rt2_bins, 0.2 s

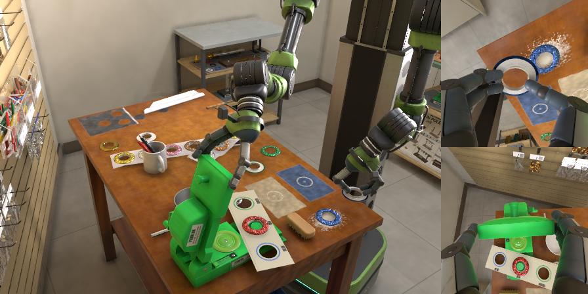R 813 46 286, 65 -15 -75, -23 -97 0, 122, tips 0 -70 145, 12 68 147, -12 70 146. L 410 231 79, 0 1 -100, 69 -72 -1, 31, tips 0 24 129, 12 -24 131, -12 -23 131. Base. Camera 1387 571 827, -63 -57 -53, -67 74 1

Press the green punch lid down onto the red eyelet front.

0 96 136 111 127 126 128 39 128 128 128 128 128 128 128 128 128 128 128 128 128 128 128 222 128 128 128 128 128 128 128 128 128 128 128 128
